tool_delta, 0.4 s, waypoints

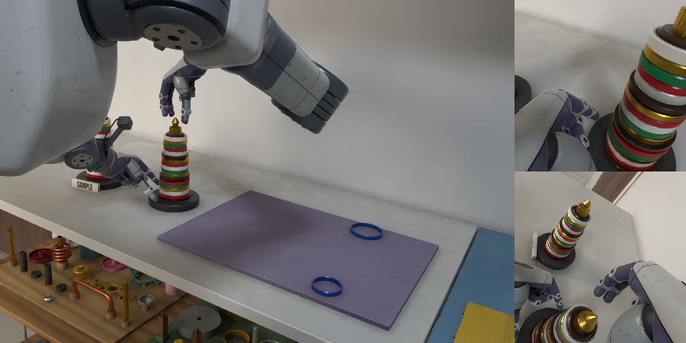R -169 246 1098, -1 100 -1, -61 0 79, 59, tips 14 9 124, 24 84 125, 7 84 125, -10 40 66, -21 39 60. L -218 430 1094, 69 72 10, 14 0 -99, 61, tips 15 4 125, 16 -99 126, 6 -44 73, -10 -40 66, -21 -39 59. Base. Camera 468, 2 32 95, 100 -7 0

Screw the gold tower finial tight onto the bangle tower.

R505428455500500500501t500499500i500500500m500500500r500500500l500501499 L491503433500499500503t500502499i499499499m500500501r500500500l500500500 B500500500
